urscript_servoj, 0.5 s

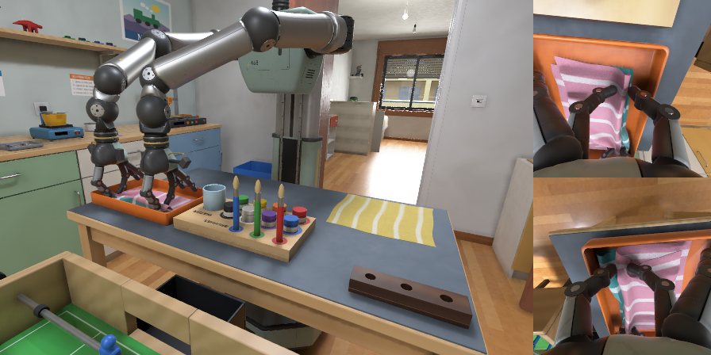R joints 86 7 -125 47 -60 20 -53, 664 -155 31, 0 0 -100, -99 -16 0, 14, tips 0 -17 145, 23 102 129, 0 15 147, -23 103 129. L joints 87 -4 -127 49 -59 20 -21, 631 34 36, 0 1 -100, 99 17 0, 14, tips 0 17 145, 23 -102 129, 0 -15 146, -23 -102 129. Torso joints 791. Base. Camera 1027 662 318, -77 -56 -29, -59 80 2
servoj([1.4982, 0.1277, -2.1865, 0.8117, -1.0432, 0.3512, -0.9310]) # right
rq_move(227) # right
set_thumb([0.000, -0.017, 0.145]) # right
set_index([0.023, 0.102, 0.129]) # right
set_middle([0.000, 0.015, 0.147]) # right
set_ring([-0.023, 0.103, 0.129]) # right
servoj([1.5181, -0.0699, -2.2082, 0.8562, -1.0372, 0.3481, -0.3625]) # left
rq_move(226) # left
set_thumb([0.000, 0.017, 0.145]) # left
set_index([0.023, -0.102, 0.129]) # left
set_middle([0.000, -0.015, 0.146]) # left
set_ring([-0.023, -0.102, 0.129]) # left
set_torso([0.791])
set_base([0.000, 0.000, 0.0000])

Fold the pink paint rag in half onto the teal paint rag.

servoj([1.5021, 0.1587, -2.1599, 0.8620, -1.0036, 0.2868, -0.9035]) # right
rq_move(226) # right
set_ring([-0.023, 0.102, 0.129]) # right
servoj([1.5188, -0.0666, -2.2087, 0.8629, -1.0128, 0.2999, -0.3523]) # left
set_thumb([0.000, 0.018, 0.145]) # left
set_base([0.000, 0.000, 0.0003])
